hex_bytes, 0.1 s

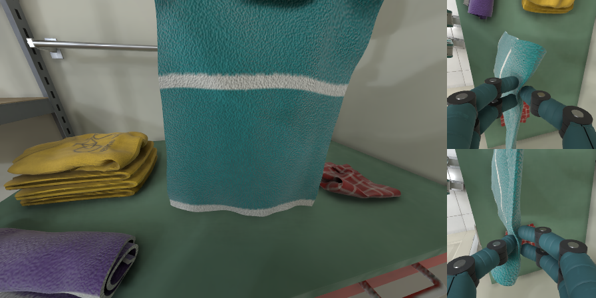R 110 -118 200, -4 97 26, -17 -26 95, 1, tips 0 -13 146, 12 4 146, -12 5 146. L -23 -122 183, -1 97 26, -14 -25 96, 1, tips 0 7 145, 12 -11 146, -12 -11 146. Base. Head 0 24. Camera 1074, 0 41 91, 100 0 0

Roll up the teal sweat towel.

8057E77C17E97FF800FFF8008008008008008008008008007FD7EE7BB7F57FE800FFF800800800800800800800800800800800800800800
